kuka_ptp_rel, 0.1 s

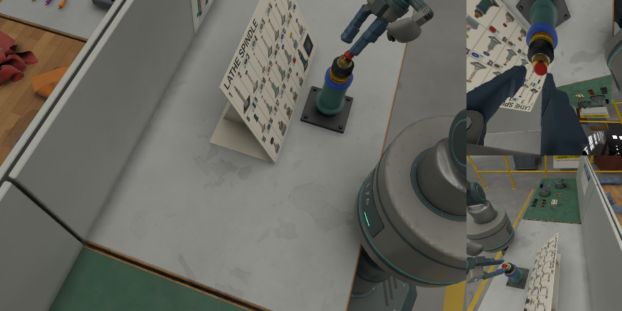R joints 86 34 120 41 54 -137, 186 -386 290, 51 31 -80, -35 93 14, 33. Torso joints 344. Base. Camera 488 360 1116, 0 -46 -89, -100 -2 1

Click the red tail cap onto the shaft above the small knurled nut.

PTP_REL {A1 0.67, A2 0.83, A3 -0.46, A4 -0.23, A5 1.11, A6 -2.19}
